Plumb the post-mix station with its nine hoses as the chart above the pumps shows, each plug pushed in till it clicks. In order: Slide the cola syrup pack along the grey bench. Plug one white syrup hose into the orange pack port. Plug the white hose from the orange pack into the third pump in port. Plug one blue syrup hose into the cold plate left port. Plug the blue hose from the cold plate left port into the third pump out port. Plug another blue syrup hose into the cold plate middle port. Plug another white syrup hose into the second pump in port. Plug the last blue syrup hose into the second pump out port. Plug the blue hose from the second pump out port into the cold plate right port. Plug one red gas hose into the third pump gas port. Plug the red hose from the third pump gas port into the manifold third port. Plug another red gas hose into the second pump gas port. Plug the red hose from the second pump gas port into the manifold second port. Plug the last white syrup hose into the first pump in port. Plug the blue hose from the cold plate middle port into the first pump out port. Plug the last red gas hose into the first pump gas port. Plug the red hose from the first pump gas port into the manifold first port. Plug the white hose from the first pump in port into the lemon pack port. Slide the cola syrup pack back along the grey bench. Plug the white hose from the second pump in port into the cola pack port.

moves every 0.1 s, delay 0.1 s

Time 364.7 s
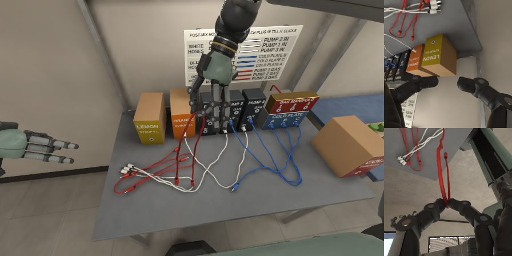C548 R504570328463585462568497426001t500488646i523578645m500506647r477584643e594511308 L390602325531574560411500546025t500522629i523399630m500479630r477399631e357549208

R502498498500505498500
R503495496501510496500
R504493495502513494500
R505493494502515493500
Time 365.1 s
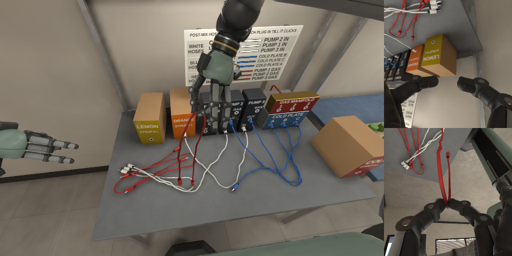C548 R505569327463587466560494420000t500488646i523578645m500506646r477584643e595511307 L390602325531574559411500546025t500522629i523399630m500479630r477399631e357549207

R505493494502517493500e505489490
R505493494502518493500t500534478i500499500m500455464e504486488
R505492494502517493500t500531481m500459469e501488491
R504492494501517493500t500528484m500462474e499491494
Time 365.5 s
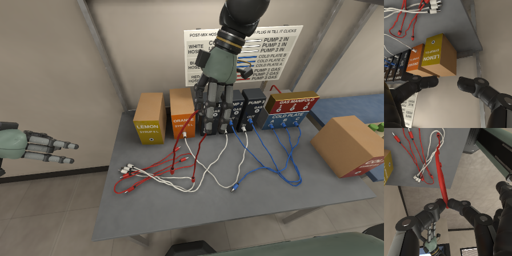C548 R506567325466592478537491407000t500488646i523577645m500506646r477584643e597507304 L390602325531574560411500546025t500522629i523399630m500479630r477399631e357549208

R504492495501517493500t500531481m500459469e497485490
R505493494501517492500t500534478m500455464e495483489
R505494494500517493500t500537475i500501500m500452458e495486491
R505495493499517494500e495486490
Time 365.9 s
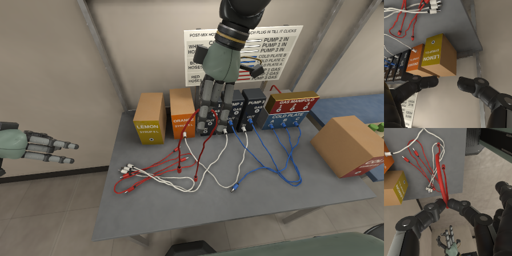C548 R508564324472595487511490401000t500488646i523577645m500506646r477584643e597501299 L390602325531574560411500546025t500522629i523399630m500479630r477399631e357549208

R506496494498517494500e495488492
R506497494497517494500e495492495
R506498494496517495500m500453459e495491493
R506498494496518495500e496491493
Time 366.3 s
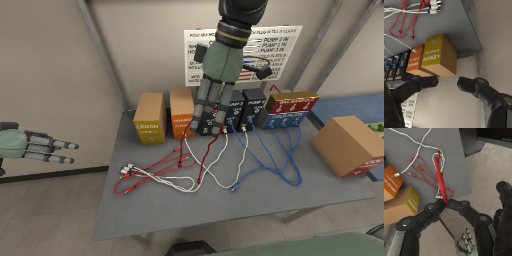C548 R510563322478597490484486402000t500488646i523578645m500505646r477584643e595496296 L390602325531574560411500546025t500522629i523399630m500479630r477399631e357549208

R506498494495518495500e497494497
R506498493495517496500e497497499
R506498494495517496500e497493495
R507499494495518495500e496492493
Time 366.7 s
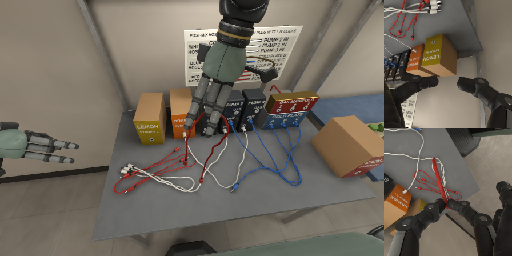C548 R512562319482598488458481411000t500488646i523578645m500505646r477584643e594494294 L390602325531574560411500546025t500522629i523399630m500479630r477399631e357549208

R506498494496518495500
R506499494496517495500
R506498494495517496500e498498499
R506499494495517496500e498494494
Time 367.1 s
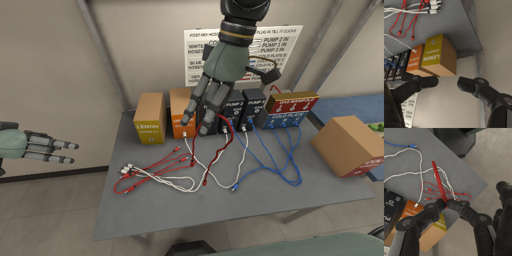C548 R514562317486598485435479427000t500488646i523578645m500505646r477584643e593491292 L390602325531574560411500546025t500522629i523399630m500479630r477399631e357549208

R507498494496517495500e498494495
R506498493495518495500t500533479i500498501m500459467e498498499
R506499494495518495500t500528484i500495502m500465475r500502499e499500501
R506499494495517495500t500522488m500472483e499498498
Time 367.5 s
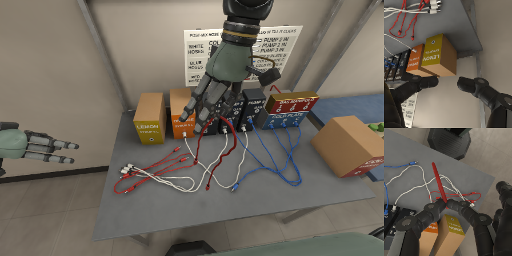C548 R516562315488598481417480448000t500488646i523577646m500505646r477584643e593490290 L390602325531574560411500546025t500522629i523399630m500479630r477399631e357549208

R506498495496517496500t500521489i500498501m500474484r500503498e499495494
R506498494496517496500t500520490i500501499m500475486r500503498e500497496
R506499494496514496500t500523489i500503499m500473484r500503498
R505499496497509497500t500526486m500468479
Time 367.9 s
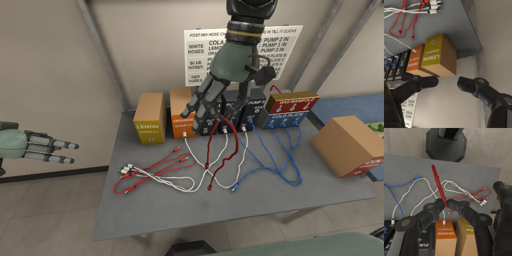C548 R518561313489597478405483472000t500487646i523574647m500505646r477584643e593489289 L390602325531574560411500546025t500522629i523399630m500479630r477399631e357549208

R503499498499505499500t500530483i500503499m500464474r500504497
Rt500533480m500460469
Rt500535478m500457465
Rt500538474m500454459
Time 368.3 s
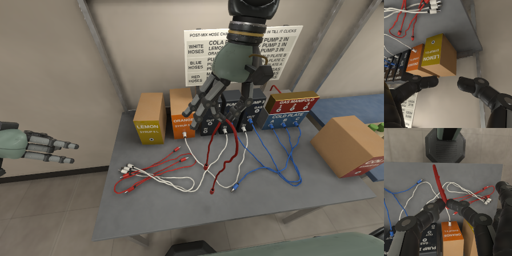C548 R519561312490597477404484479000t500487646i523577646m500504646r477584643e594489289 L390602325531574560411500546025t500522629i523399630m500479630r477399631e357549208

hold
hold
Rm500455460
hold
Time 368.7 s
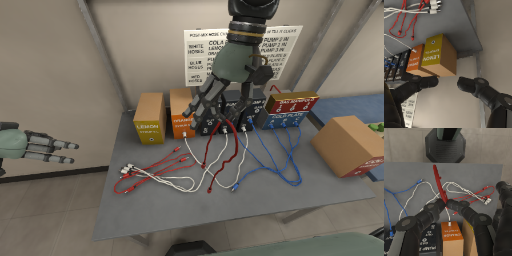C548 R519561312490597477404484478000t500487646i523577645m500504646r477583643e594489289 L390602325531574560411500546025t500522629i523399630m500479630r477399631e357549208

B500496500
B500488500
B500477500
B500465500
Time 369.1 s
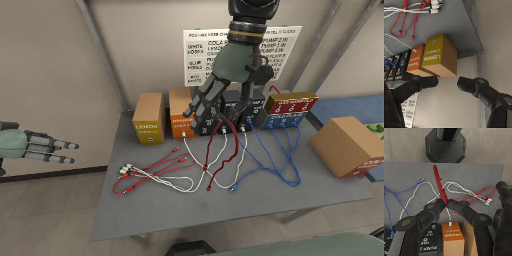C548 R519561312490597477404485478000t500487646i523577645m500505646r477583643e594489289 L390603325531574560411500546025t500522629i523399630m500479630r477399631e358549208

B499455499
B499446499
B499441499
B500436500
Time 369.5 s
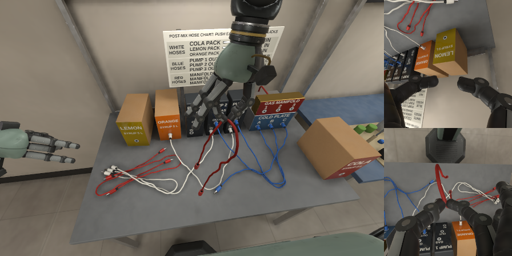C548 R520561312490597477404484478000t500487646i523577645m500505646r477583643e591489288 L391602325531574560411500546025t500522629i523399630m500479630r477399631e354549208

B499435500
B499435499
B499437499
B500441499
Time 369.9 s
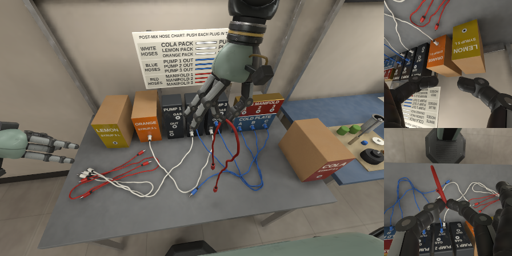C548 R519561312490597477404484478000t500487646i523577645m500505646r477583643e590489289 L390602325531574560411500546025t500522629i523399630m500479630r477399631e353549207

B500449500
B499458499
Rt500535477m500457464 B499466500
Rt500531482i500497501m500462473r500503498 B500478500
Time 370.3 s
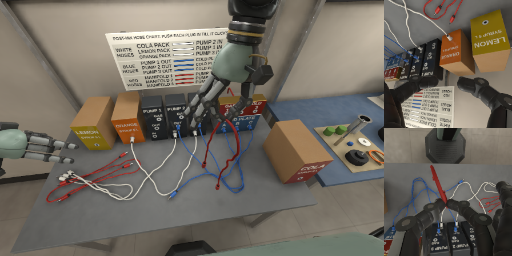C548 R519561312489597477404484478000t500487646i523577645m500505646r477583643e590489289 L389602325531574559411500546025t500522629i523399630m500479630r477399631e354549207

Rt500525487i500495502m500469481r500502499 B500490500
Rt500521490i500496501m500475486r500503498
Rt500522489i500499500m500473484r500504497
Rt500526486i500502499m500468479r500504497
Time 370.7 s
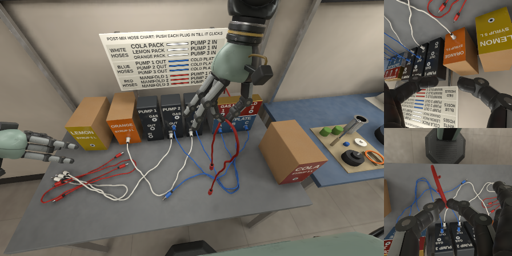C548 R519561312489597477404484478001t500487646i523573647m500505646r477584643e593489289 L389602325531574560411500546025t500522629i523399630m500479630r477399631e356549208

Rt500530483i500504499m500463474r500505497
Rt500533480m500460469
Rt500536477i500502499m500457464
Rt500538474m500454459
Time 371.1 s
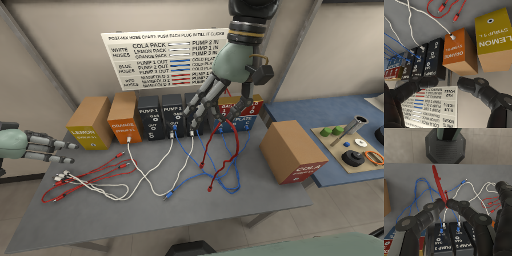C548 R519561312490597477404484478000t500487646i523577646m500505646r477586642e594489289 L390602325531574560411500546025t500522629i523399630m500479630r477399631e357549208

hold
Rr500501499
hold
hold
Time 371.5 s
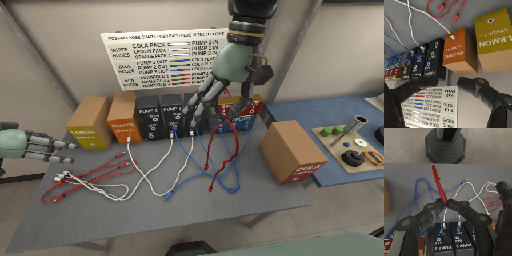C548 R519561312490597477404485478000t500487646i523577645m500505646r477587641e594489289 L390603325531574560411500546025t500522629i523399630m500479630r477399631e357549208

hold
hold
hold
hold
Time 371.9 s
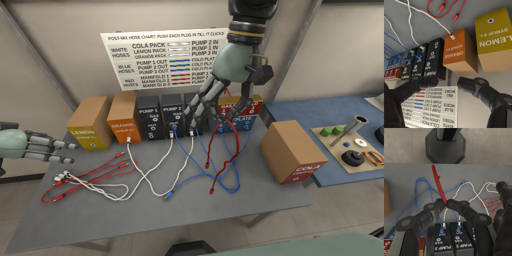C548 R519561312490597477404484478000t500487646i523577645m500505646r477584643e594489289 L390602325531574560411500546025t500522629i523399630m500479630r477399631e357549208

hold
hold
hold
hold
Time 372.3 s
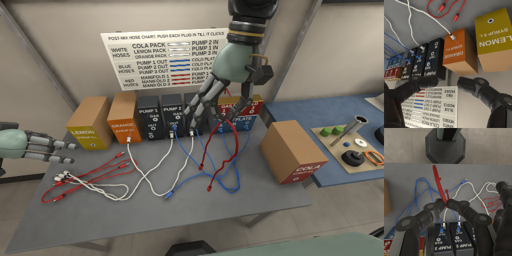C548 R519561312490597477404484478000t500487646i523577645m500505646r477584643e594489289 L390602325531574560411500546025t500522629i523399630m500479630r477399631e357549208

hold
hold
hold
hold
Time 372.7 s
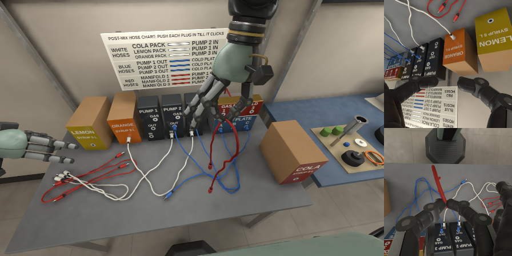C548 R519561312490597477404484478000t500487646i523577645m500505646r477584643e594489289 L390602325531574560411500546025t500522629i523399630m500479630r477399631e357549208

hold
hold
hold
hold
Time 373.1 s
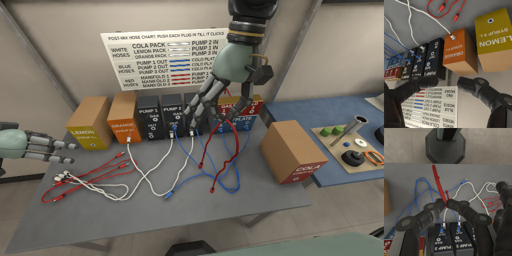C548 R519561312490597477404484478000t500487646i523577645m500505646r477584643e594489289 L390602325531574560411500546025t500522629i523399630m500479630r477399631e357549208

hold
hold
hold
hold
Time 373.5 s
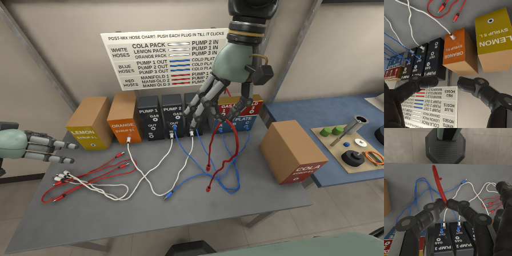C548 R519561312490597477404484478000t500487646i523577645m500505646r477584643e594489289 L390602325531574560411500546025t500522629i523399630m500479630r477399631e357549208

hold
hold
hold
hold
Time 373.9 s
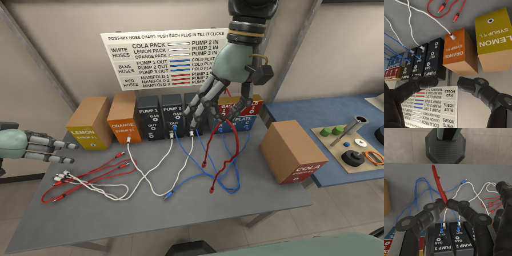C548 R519561312490597477404484478000t500487646i523577645m500505646r477584643e594489289 L390602325531574560411500546025t500522629i523399630m500479630r477399631e357549208

hold
hold
hold
hold
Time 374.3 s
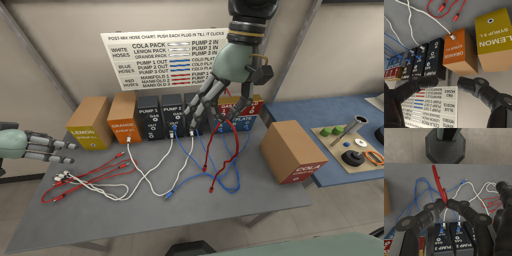C548 R519561312490597477404484478000t500487646i523577645m500505646r477584643e594489289 L390602325531574560411500546025t500522629i523399630m500479630r477399631e357549208

hold
hold
hold
hold
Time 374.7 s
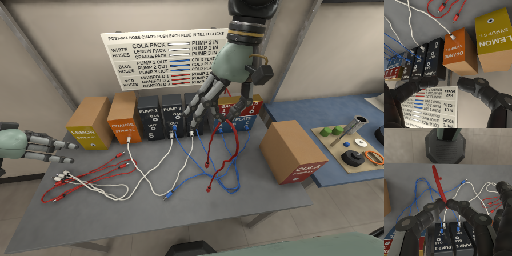C548 R519561312490597477404484478000t500487646i523577645m500505646r477584643e594489289 L390602325531574560411500546025t500522629i523399630m500479630r477399631e357549208

hold
hold
hold
hold
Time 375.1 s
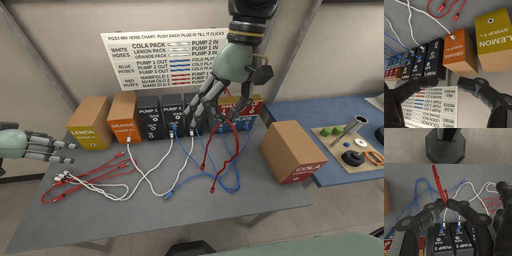C548 R519561312490597477404484478000t500487646i523577645m500505646r477584643e594489289 L390602325531574560411500546025t500522629i523399630m500479630r477399631e357549208

hold
hold
hold
hold
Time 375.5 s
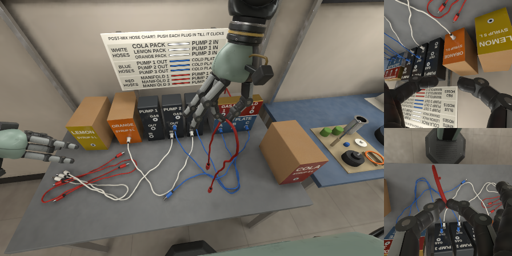C548 R519561312490597477404484478000t500487646i523577645m500505646r477584643e594489289 L390602325531574560411500546025t500522629i523399630m500479630r477399631e357549208

hold
hold
hold
hold
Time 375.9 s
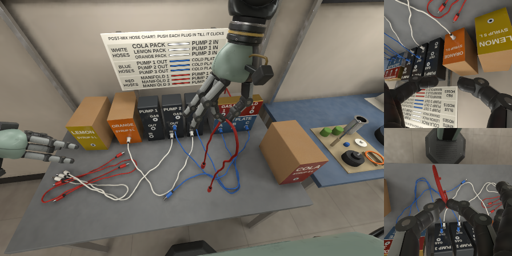C548 R519561312490597477404484478000t500487646i523577645m500505646r477584643e594489289 L390602325531574560411500546025t500522629i523399630m500479630r477399631e357549208

hold
hold
hold
hold
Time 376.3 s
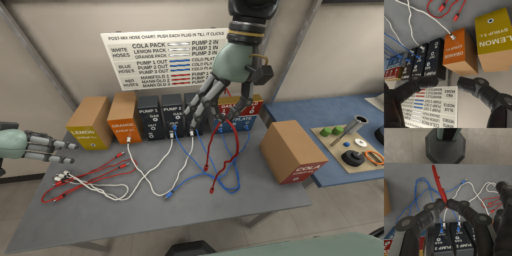C548 R519561312490597477404484478000t500487646i523577645m500505646r477584643e594489289 L390602325531574560411500546025t500522629i523399630m500479630r477399631e357549208

hold
hold
hold
hold
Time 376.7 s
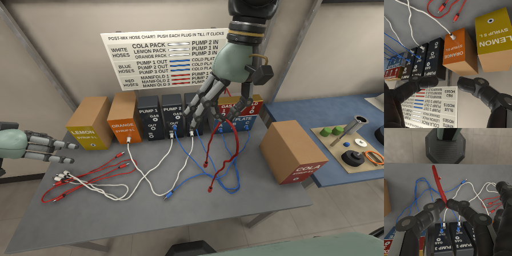C548 R519561312490597477404484478000t500487646i523577645m500505646r477584643e594489289 L390602325531574560411500546025t500522629i523399630m500479630r477399631e357549208

hold
hold
hold
hold
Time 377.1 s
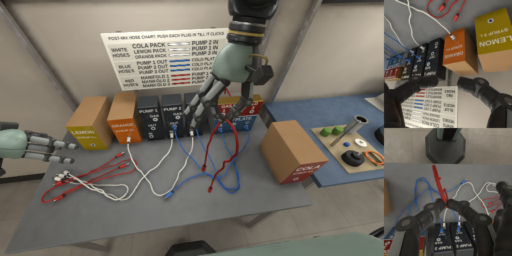C548 R519561312490597477404484478000t500487646i523577645m500505646r477584643e594489289 L390602325531574560411500546025t500522629i523399630m500479630r477399631e357549208

hold
hold
hold
hold
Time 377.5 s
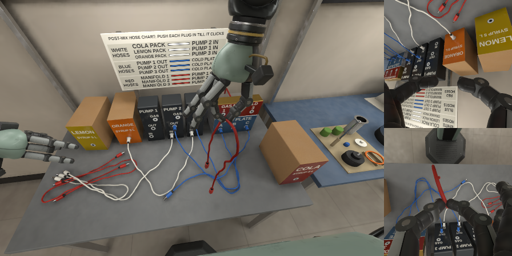C548 R519561312490597477404484478000t500487646i523577645m500505646r477584643e594489289 L390602325531574560411500546025t500522629i523399630m500479630r477399631e357549208

hold
hold
hold
hold
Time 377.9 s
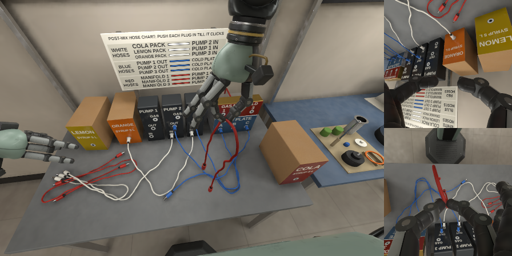C548 R519561312490597477404484478000t500487646i523577645m500505646r477584643e594489289 L390602325531574560411500546025t500522629i523399630m500479630r477399631e357549208

hold
hold
hold
hold
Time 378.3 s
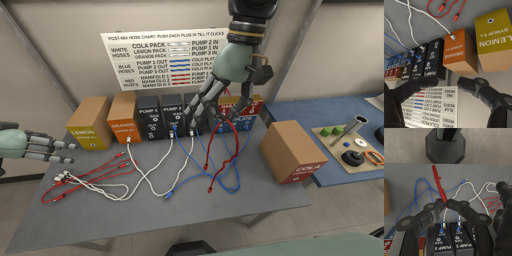C548 R519561312490597477404484478000t500487646i523577645m500505646r477584643e594489289 L390602325531574560411500546025t500522629i523399630m500479630r477399631e357549208

hold
hold
hold
hold
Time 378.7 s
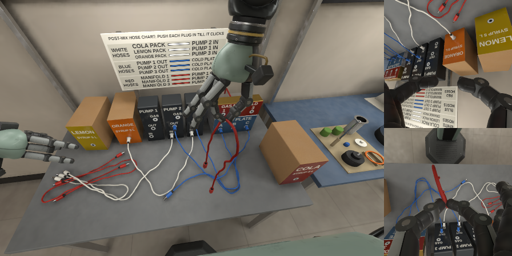C548 R519561312490597477404484478000t500487646i523577645m500505646r477584643e594489289 L390602325531574560411500546025t500522629i523399630m500479630r477399631e357549208

hold
hold
hold
hold
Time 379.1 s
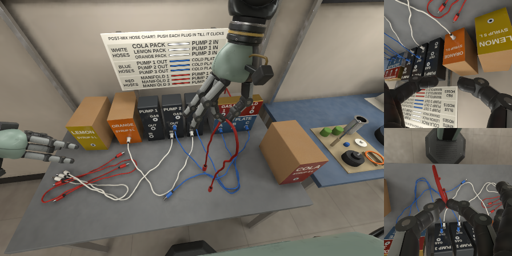C548 R519561312490597477404484478000t500487646i523577645m500505646r477584643e594489289 L390602325531574560411500546025t500522629i523399630m500479630r477399631e357549208

hold
hold
hold
hold
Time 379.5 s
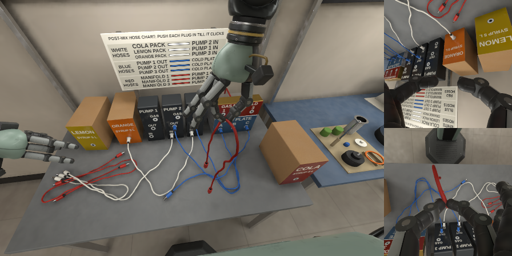C548 R519561312490597477404484478000t500487646i523577645m500505646r477584643e594489289 L390602325531574560411500546025t500522629i523399630m500479630r477399631e357549208

hold
hold
hold
hold
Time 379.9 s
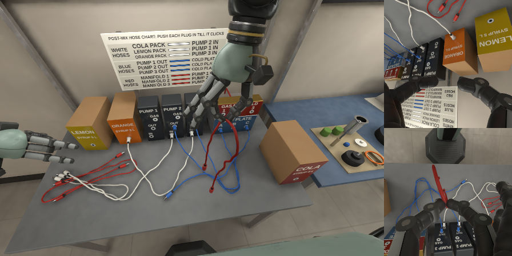C548 R519561312490597477404484478000t500487646i523577645m500505646r477584643e594489289 L390602325531574560411500546025t500522629i523399630m500479630r477399631e357549208

hold
hold
hold
R504509493499500500500
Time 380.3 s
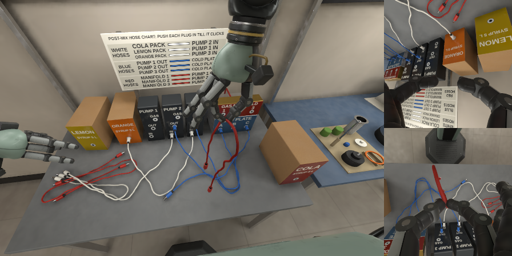C548 R519561312490597477404484478000t500487646i523577645m500505646r477584643e594489289 L390602325531574560411500546025t500522629i523399630m500479630r477399631e357549208

R506520487498499501500
R503529484497499501500
R498534483497500501500
R491536486498501501500e501517517
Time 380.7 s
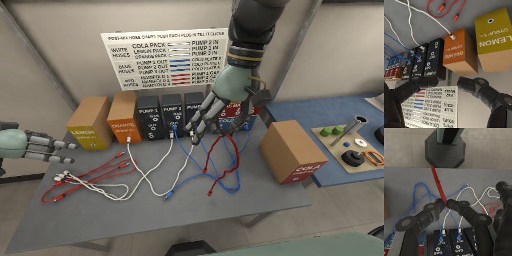C548 R519571307489596473404483478000t500487646i523577645m500505646r477584643e597494292 L390602325531574560411500546025t500522629i523399630m500479630r477399631e357549208

R485536488499501501500
R481534489499502501500
R479533490
R478532491500502502500
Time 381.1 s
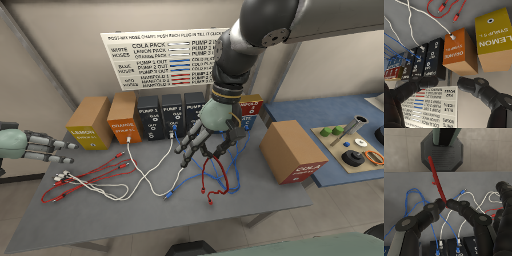C548 R512586302488595471404482481000t500487646i523577645m500505646r477584643e595501301 L390602325531574560411500546025t500522629i523399630m500479630r477399631e357549208

R477531491500502503500e481514520
R476531490e478514520
R475530490500501502500e476515520
R474530490500502503500e475518519
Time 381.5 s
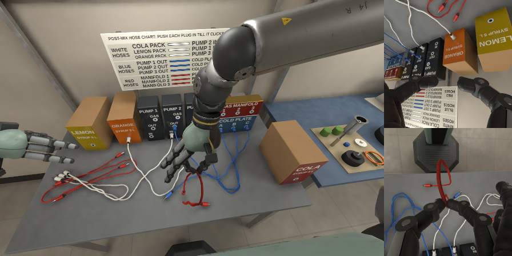C548 R501600299485595471404480483000t500487646i523577645m500505646r477584643e586507310 L390602325531574560411500546025t500522629i523399630m500479630r477399631e357549208

R474529490e473517517
R474530490500502502500e471519517
R474530492500502502500e471520516
R474530493501501503500e471521514
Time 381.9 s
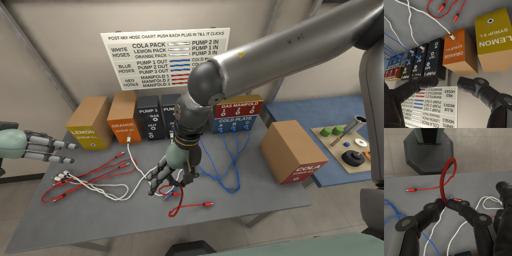C548 R489613295482594471404477486000t500487646i523577645m500505646r477585643e574515317 L390602325531574560411500546025t500522629i523399630m500479630r477399631e357549208

R475530493e469521512
R474529493501501502500e469521510
R474530495501501502500e469522508
R475530495502500503500e470523506
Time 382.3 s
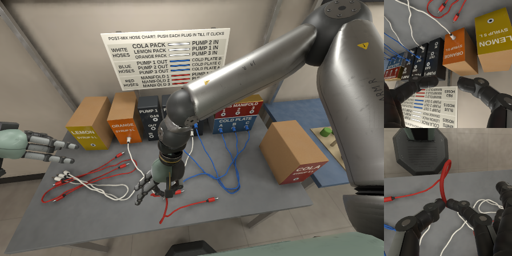C548 R477627292480594472404475487000t500487646i523577645m500505646r477585643e561524323 L390602325531574560411500546025t500522629i523399630m500479630r477399631e357549208

R475530495e471523505
R475530496502501502500e470524503
R474530496502501502500e470524501
R473530495502500502500e469525499
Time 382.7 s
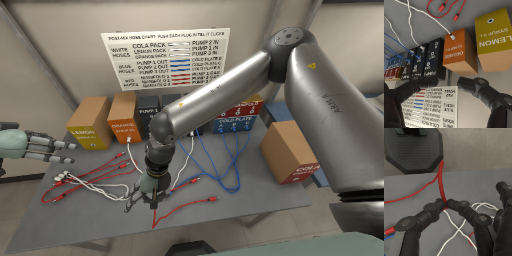C548 R466641291477594474405473487000t500487646i523577645m500505646r477585643e548534325 L390603325531574560411500546025t500522629i523399630m500479630r477399631e357549208

R473530496502500502500e470525497
R473529496503501503500t500535478m500457465e471523495
R474529496505502503500t500538474m500454459
R473529496505502502500
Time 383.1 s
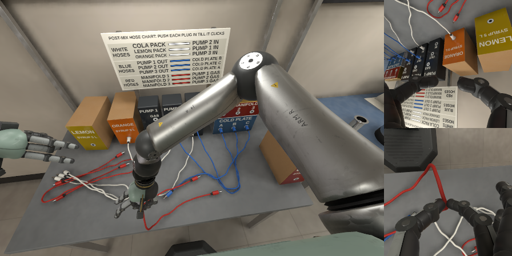C548 R454654290474594478405471487000t500487646i523577645m500505646r477585643e535544323 L390602325531574560411500546025t500522629i523399630m500479630r477399631e357549208

R473529496505501502500
R472529496506501502500e473532488
R472528497506502502500e479540488
R473528496506502502500e482544486
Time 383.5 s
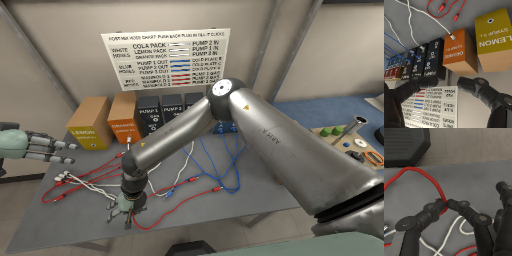C548 R441668289472595486406470487000t500487646i523577645m500505646r477585643e523556319 L390603325531574560411500546025t500522629i523399630m500479630r477399631e357549208

R475526496507502502500t500536476m500456463e484542484
R478522496506502502500m500455462e487536484
R485516497504501501500t500538474m500454459e489527486
R493508498e494514492
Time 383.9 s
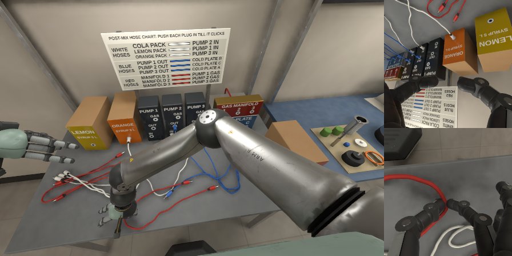C548 R430678288470595494406469487000t500487646i523577645m500505646r477585643e516573313 L390602325531574560411500546025t500522629i523399630m500479630r477399631e357549208

R498502499501500501500t500534479i500499501m500459467r500503498
R501500500t500529484i500497501m500465476r500502499
Rt500529483i500498501m500464475r500503498
R503498500500501500500t500534479i500499500m500458467
